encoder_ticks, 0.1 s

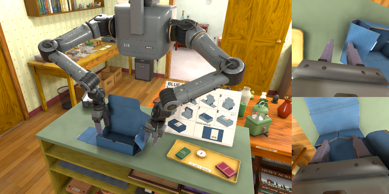R joints 75 30 -110 108 -63 -20 75, 360 -101 74, 0 9 -100, -100 1 0, 64. L joints 64 51 -97 109 -56 -13 -38, 373 175 74, -3 -28 -96, 2 -96 28, 37. Torso joints 754. Base. Camera 1139 438 763, -82 -31 -47, -35 94 1
2897,2389,802,3282,1333,1825,2905,64,2780,2625,943,3292,1406,1900,1618,37,754,0,0,2048

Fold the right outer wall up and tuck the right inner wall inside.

2891,2392,798,3287,1340,1816,2899,68,2771,2604,955,3298,1422,1902,1633,37,754,0,0,2048
